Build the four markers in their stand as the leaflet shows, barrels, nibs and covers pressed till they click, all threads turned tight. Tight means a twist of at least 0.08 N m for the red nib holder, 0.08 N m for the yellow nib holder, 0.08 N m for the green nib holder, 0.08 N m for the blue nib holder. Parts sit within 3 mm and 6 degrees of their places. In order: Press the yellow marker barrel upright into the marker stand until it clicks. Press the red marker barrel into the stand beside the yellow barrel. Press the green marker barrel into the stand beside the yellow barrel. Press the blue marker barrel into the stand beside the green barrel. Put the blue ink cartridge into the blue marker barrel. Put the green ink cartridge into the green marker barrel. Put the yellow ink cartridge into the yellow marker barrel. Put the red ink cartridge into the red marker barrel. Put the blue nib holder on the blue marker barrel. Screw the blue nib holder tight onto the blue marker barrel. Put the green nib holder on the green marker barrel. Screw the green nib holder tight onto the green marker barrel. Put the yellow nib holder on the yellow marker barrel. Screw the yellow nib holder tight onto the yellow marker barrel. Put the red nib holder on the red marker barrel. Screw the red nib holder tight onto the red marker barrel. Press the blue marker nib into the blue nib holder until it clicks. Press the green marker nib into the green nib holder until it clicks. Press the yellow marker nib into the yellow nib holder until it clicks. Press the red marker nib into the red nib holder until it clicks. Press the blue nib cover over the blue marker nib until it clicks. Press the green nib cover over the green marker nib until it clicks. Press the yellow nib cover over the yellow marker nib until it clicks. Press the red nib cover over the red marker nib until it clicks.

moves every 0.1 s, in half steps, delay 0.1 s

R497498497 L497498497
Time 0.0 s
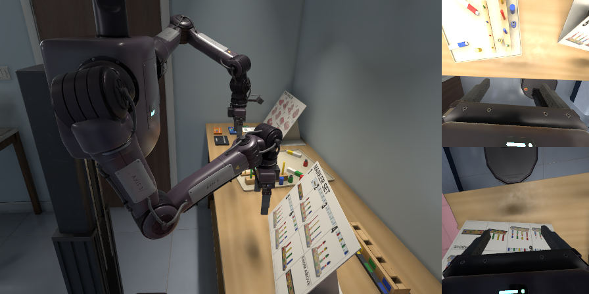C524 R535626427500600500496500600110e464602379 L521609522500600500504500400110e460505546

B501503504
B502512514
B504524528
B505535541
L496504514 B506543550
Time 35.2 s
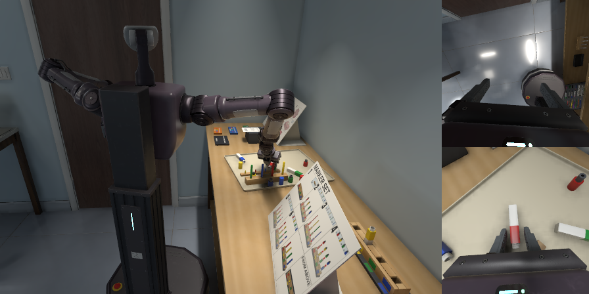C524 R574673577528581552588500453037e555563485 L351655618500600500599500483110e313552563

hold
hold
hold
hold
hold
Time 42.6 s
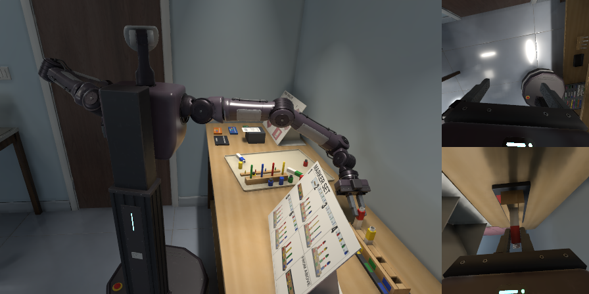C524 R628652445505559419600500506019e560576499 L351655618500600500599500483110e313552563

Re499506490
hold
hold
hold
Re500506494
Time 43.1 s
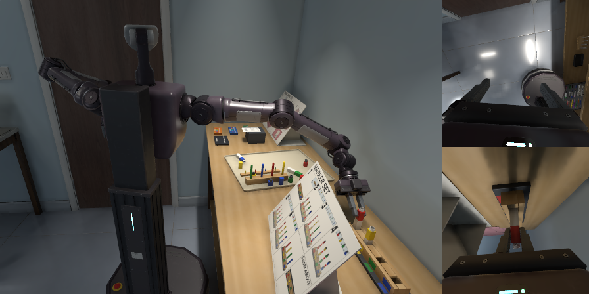C524 R628652445505559419600500506019e560576498 L351655617500600500599500483110e313552563

hold
hold
Re500506494 Le501498504
R497500500
R497512500
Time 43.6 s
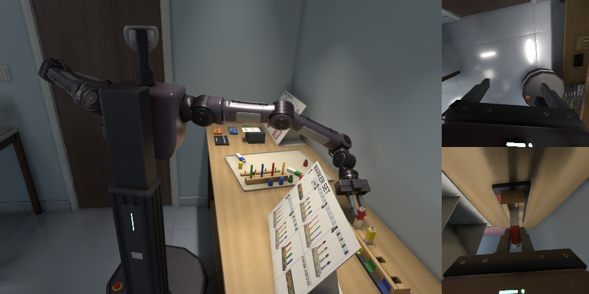C524 R628652445505559419600500506019e560577497 L351655617500600500599500483110e313552563

R497524500
R497530500
R497534500
R497536500
R499542498
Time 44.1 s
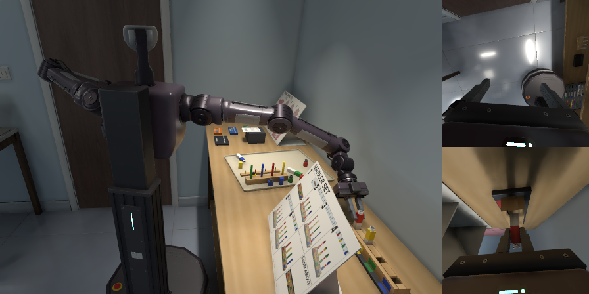C524 R628656445506558418600499506019e560582499 L350656618500600500599500483110e313552563

hold
R498524501
hold
hold
R497510500
R497500500504500502514
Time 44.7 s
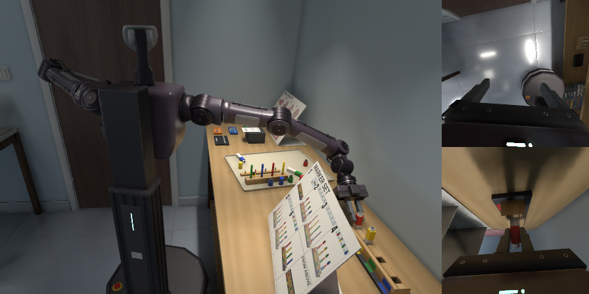C524 R628658445506557418600499506019e560584499 L350656618500600500599500483110e313552563

R499496498
hold
hold
hold
hold
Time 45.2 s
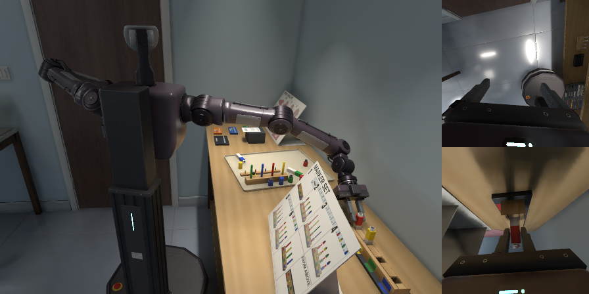C524 R628657445505559419600500506030e560582499 L351655618500600500599500483110e313552563

R497498500
R497494505
R496488514
R495478528
R494470539503498500500
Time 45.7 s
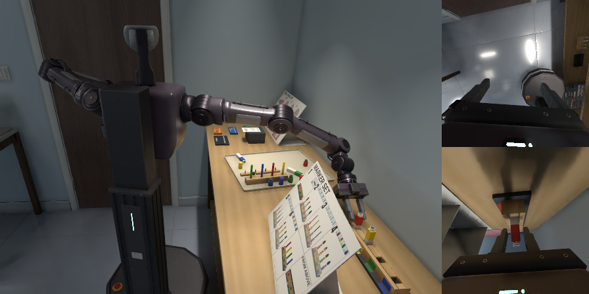C524 R628656447505559419600500506033e560580498 L351655617500600500599500483110e313552563

R490478553513496502500
R488490569525492502495
R483502585541486505500
R478506600552482508500
R474508611557480512500e476430465
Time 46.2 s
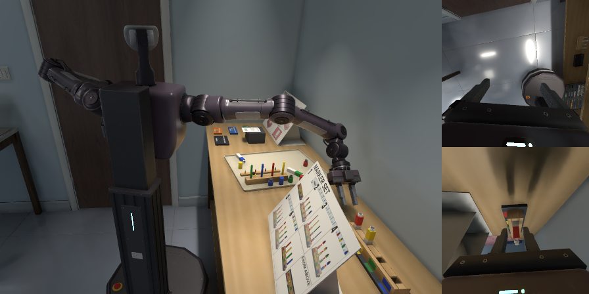C524 R626653464509573432599500513033e558568491 L351655618500600500599500483110e313552563

R475510616559480513500e476436478
R472510618558478516500
R472508618561478519500
R471506617561480522500
R471502617559480523500
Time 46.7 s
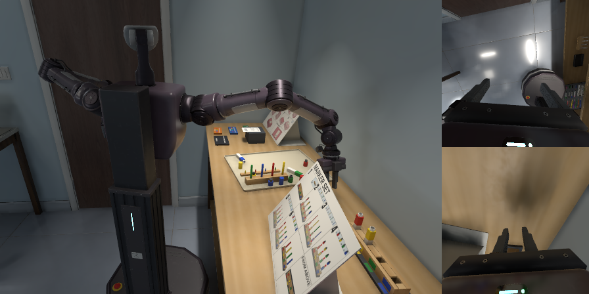C524 R618655499505599487594500534028e552555482 L351655618500600500599500483110e313552563

R470502618556478526500
R468500617555478527500
R468498617554480530500e518524530
R466496614553480531500e520524541
R465496609551478532500e524538543
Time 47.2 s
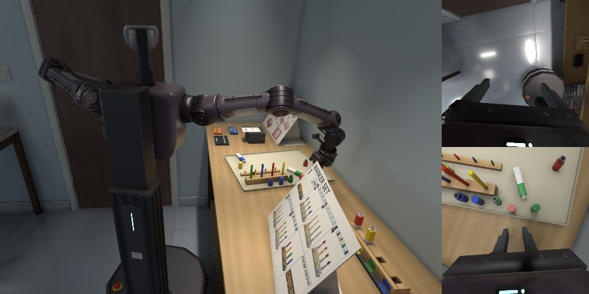C524 R610655531478591536585500552028e555561487 L351655618500600500599500483110e313552563

R467496602549480532500e521552546
R472506582538484528500e518558543
R478514558527488522500
R488520529516494513500
R497524508
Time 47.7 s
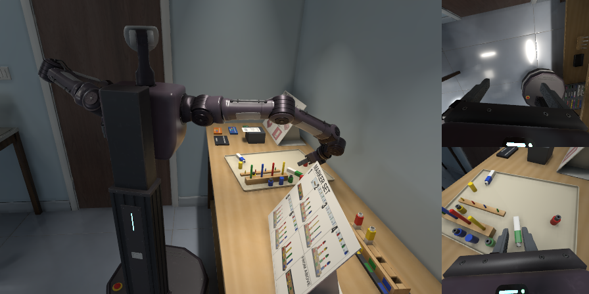C524 R604657554451565558576500565028e560575497 L351655618500600500599500483110e313553563

R497520500
R497516497
R499510498
R497506497
hold
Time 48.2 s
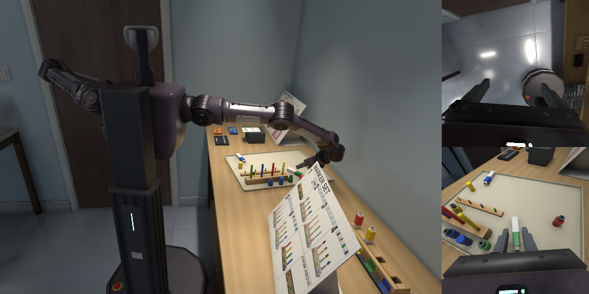C524 R604662554450564559576500565028e560579498 L351655617500600500599500483110e313553563

hold
R496498498
hold
R496500498
R496514498
R494530500
R496538501500498500500
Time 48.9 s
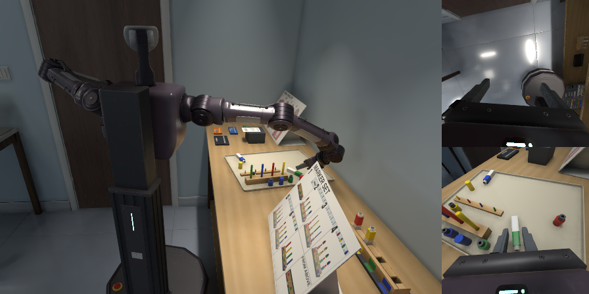C524 R604665554450564558576500565028e560582500 L351655618500600500599500483110e313553563

R497534500
R497524497
R497514497502500499481
R497506497
R496500498
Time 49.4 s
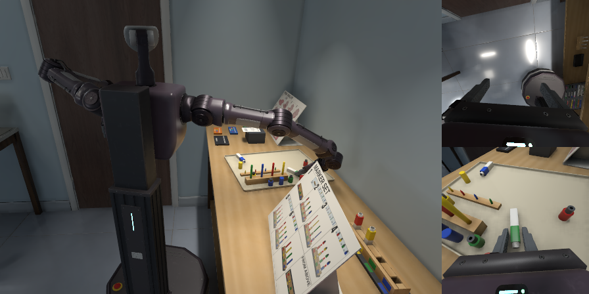C524 R604672555450564558576500565028e560586502 L351655618500600500599500483110e313553563

hold
hold
hold
hold
R496488498
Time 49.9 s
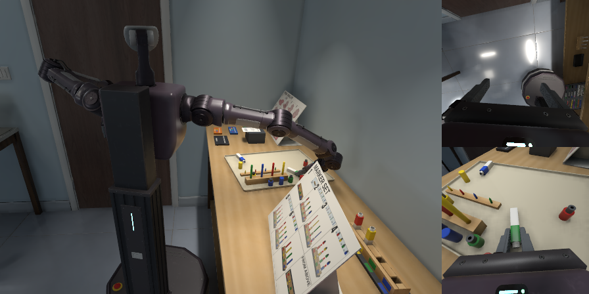C524 R604672555450564558576500565020e560586502 L351655618500600500599500483110e313553563

R496476498
R497458497
R499442496499502498500
R500434487495504497500
R502434475488506492500
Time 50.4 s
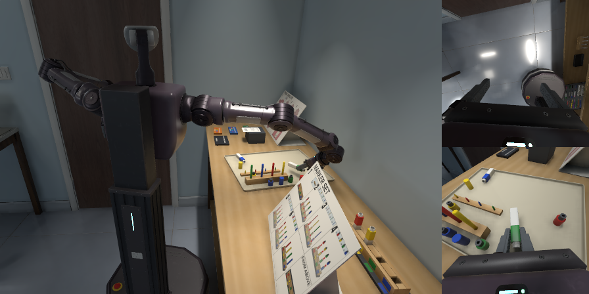C524 R604660554452566558577500564019e560576497 L351655618500600500599500483110e313553563

R510440450475512480500
R518448426461518470500
R524452405451524468500
R528456397446526467500
R528458394443526467500
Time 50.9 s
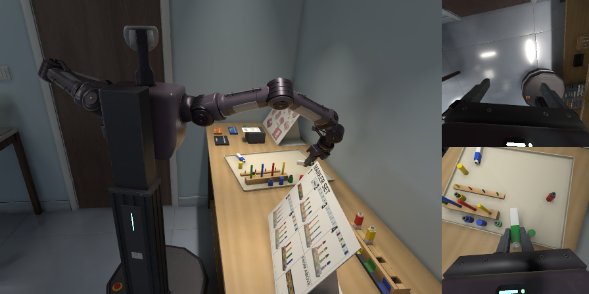C524 R610647533481592533588500548019e551549487 L351655617500600500599500483110e313553563

R527458393444524472500
R527458393444524477500
R525458391443524480500
R524458390445522482500
R523458388447522485500
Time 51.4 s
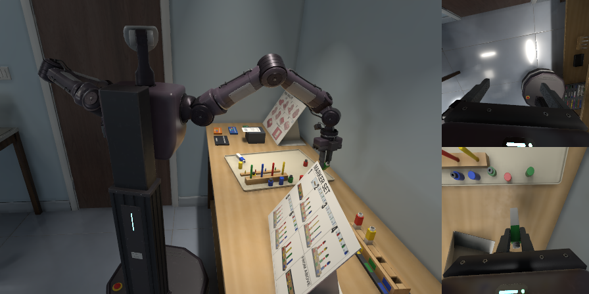C524 R617635504505598482596500527019e545534497 L351655618500600500599500483110e313552563

R521458390448522489500
R520460391450520490500
R519464402457518492500
R513468417465516496500
R507478441475510498500
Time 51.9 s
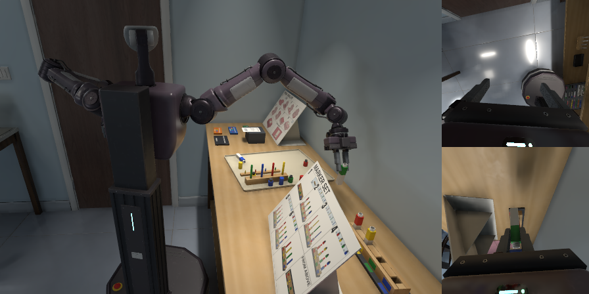C524 R623625477505581442600500509019e549537512 L351655618500600500599500483110e313553563

R503486463485506497500
R498492483
R498496494497500500500
hold
hold
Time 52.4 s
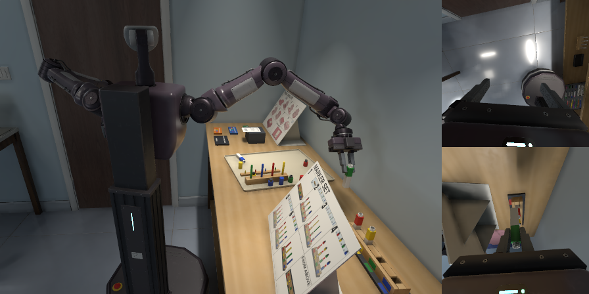C524 R623623472504576436600500507019e550539514 L351655617500600500599500483110e313553563

hold
hold
B497499500
B489497500
B477493500
B464489500
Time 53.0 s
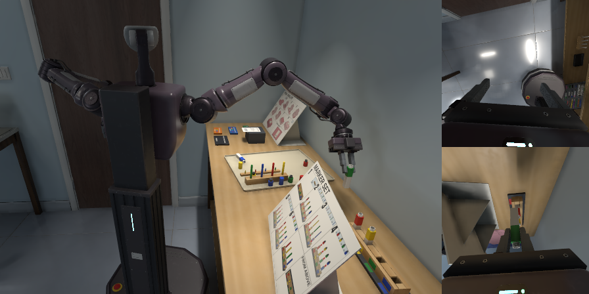C524 R623623470504576435600500507019e550539509 L351656615500600499599500483110e313553557

B454487500
B447485499
R499498498 B443483499
B440482500
B441482500
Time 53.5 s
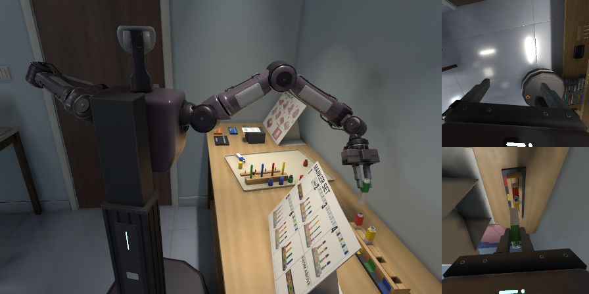C524 R627623440504577436600500506019e554539478 L355655586500600500598500483110e317553528

B445484500
L497500500 B450486500
B457488500
B467490500
B479493499
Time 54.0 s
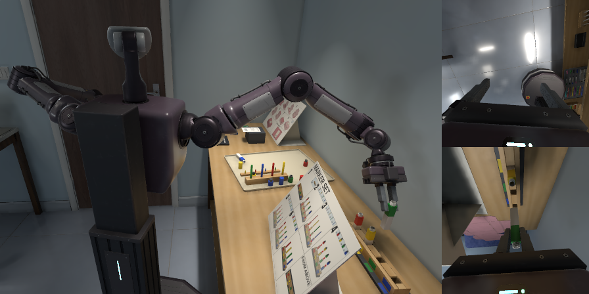C524 R630623413504577436600500507019e556539455 L358655559500600500599500483110e320553505

B491497500
hold
hold
hold
hold
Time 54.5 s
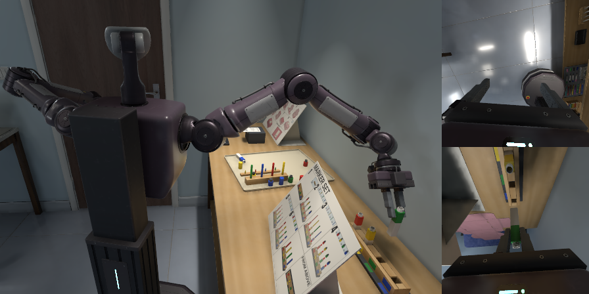C524 R630623408504576436600500507019e557539450 L358656554500600500599500483110e320553499

hold
hold
hold
hold
R497508500
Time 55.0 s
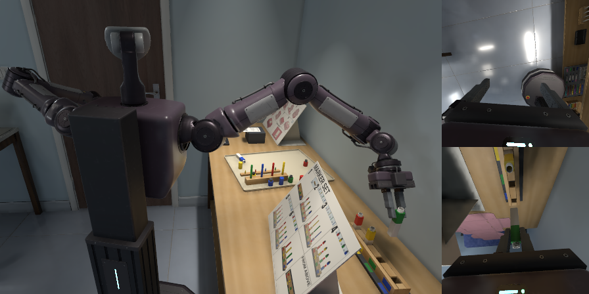C524 R631623407504577436600500506019e557539450 L358655553500600500599500483110e320553499

R497524497
R497546497
R497562500
R497566500
R497562500
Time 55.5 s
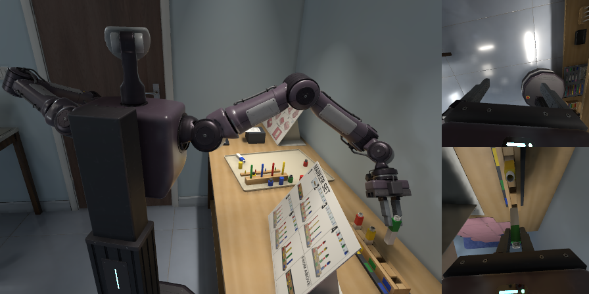C524 R630635408504576436600500506019e561546449 L358655553500600500599500483110e320553499

R497548500
R497534500
R496522498
R496514498
R497508500
